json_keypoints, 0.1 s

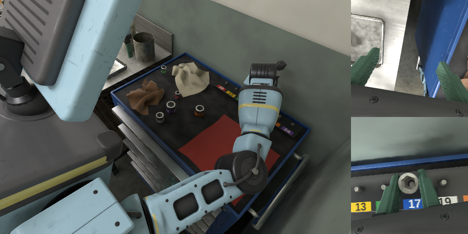R 759 -202 201, 56 6 -83, 10 -99 0, 26. L 507 361 243, 5 0 -100, -4 -100 0, 88. Base. Camera 117 -381 761, 44 45 -78, 73 -69 1
{"right": {"points": [692.2, -209.3, 300.3, 757.0, -179.0, 201.2, 761.7, -224.9, 201.0]}, "left": {"points": [501.0, 361.7, 362.7, 505.3, 307.6, 243.0, 509.4, 415.1, 242.8]}, "base": [0.0, 0.0, 0.000]}

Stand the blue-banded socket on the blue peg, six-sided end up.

{"right": {"points": [690.0, -209.7, 296.8, 756.1, -192.3, 197.7, 758.2, -212.3, 197.6]}, "left": {"points": [500.8, 361.7, 362.7, 505.2, 307.6, 242.9, 509.2, 415.1, 242.7]}, "base": [0.0, -0.1, 0.000]}
